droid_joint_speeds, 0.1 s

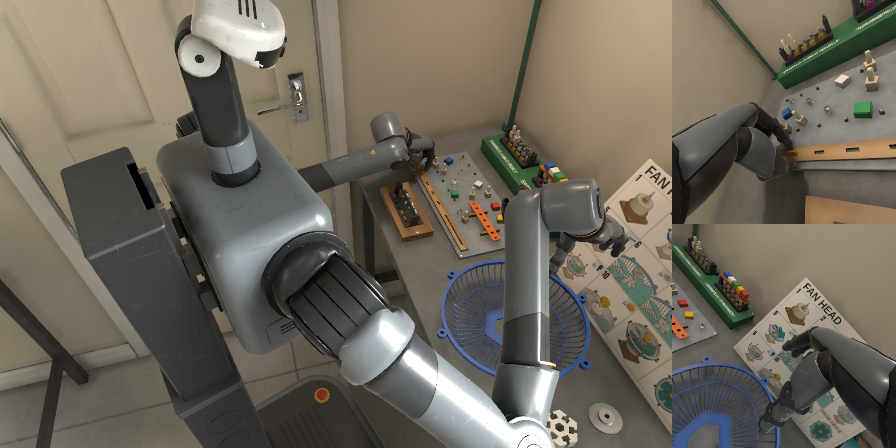R joints 22 49 -19 125 34 -89 43, 560 -233 193, 0 0 -100, 100 0 0, 96, tips 17 -13 122, 29 106 123, 6 107 125, -18 107 121. L joints 10 23 -15 99 2 -66 35, 612 282 21, 9 3 -100, -97 -20 -9, 4, tips 17 -32 124, 25 -61 125, 6 -44 74, -13 -40 67. Torso joints 664. Base. Camera -68 -530 897, 31 62 -72, 86 -51 -7

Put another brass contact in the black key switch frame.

[0.00, 0.00, 0.00, 0.00, 0.00, 0.00, 0.00, 0.00, 0.000, 0.000, 0.000, 0.000, 0.000, 0.000, 0.000, 0.000, 0.000, 0.000, 0.000, 0.000, 0.00, 0.00, 0.00, 0.00, 0.00, 0.00, 0.00, 1.00, -0.001, -0.061, 0.000, 0.003, 0.041, 0.000, 0.000, 0.000, 0.000, 0.000, 0.000, 0.000, 0.000, 0.000, 0.000, 0.00]
